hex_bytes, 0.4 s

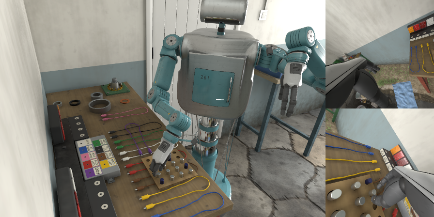R 0 687 717, -16 98 8, -59 -3 -81, 12, tips 15 28 124, 15 66 125, 7 44 74. L 413 363 705, 0 100 0, 30 0 95, 96, tips 15 12 123, 21 -106 124, 4 -106 125. Base. Camera 1578, 1 49 87, 100 -3 0

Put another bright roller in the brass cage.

82A7FC871800800800E068008008008057F2801800800800800800800800800800000800800800800800800800800800800800800
